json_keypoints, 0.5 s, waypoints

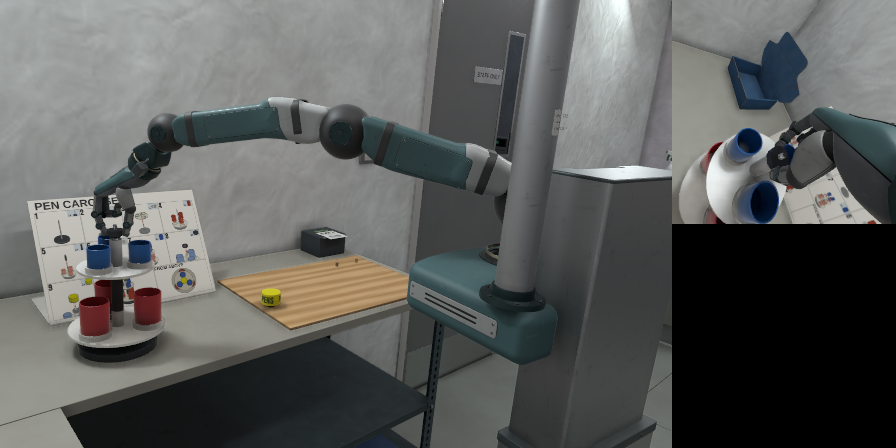R 634 554 259, 0 0 -100, 73 68 0, 13, tips 10 27 124, 22 66 125, 6 44 70. Camera -502 788 564, 80 -55 -24, -55 -83 7
{"arm": {"points": [634.4, 554.2, 379.1, 622.4, 542.8, 259.1, 646.6, 565.4, 259.1], "thumb": [9.5, 27.1, 124.3], "index": [22.4, 65.8, 125.3], "middle": [6.4, 44.5, 70.1]}}

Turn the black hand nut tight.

{"arm": {"points": [634.1, 554.1, 379.9, 619.2, 540.1, 259.9, 649.1, 567.9, 259.9], "thumb": [17.7, 21.3, 123.5], "index": [14.5, 71.9, 125.2], "middle": [6.4, 44.4, 69.3]}}
